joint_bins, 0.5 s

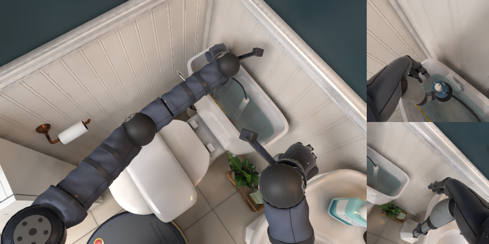R joints 85 2 -59 78 41 -103 59, 608 53 524, 0 0 -100, 100 0 0, 96, tips 15 -12 123, 21 106 124, 4 106 125, -13 107 122, -28 104 102. L joints 67 22 -31 39 4 -78 77, 756 436 337, 20 -4 -98, -31 -95 -2, 20, tips 15 -23 125, 15 -71 125, 7 -43 74, -10 -40 66, -21 -39 60. Torso joints 519. Camera 351 103 1151, 18 27 -95, 83 -56 0

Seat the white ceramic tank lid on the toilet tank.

127 128 128 129 127 128 128 255 128 128 128 128 128 128 128 128 128 128 128 128 128 128 128 128 128 127 126 129 130 129 52 128 128 128 128 128 128 128 128 128 128 128 128 128 128 128 151
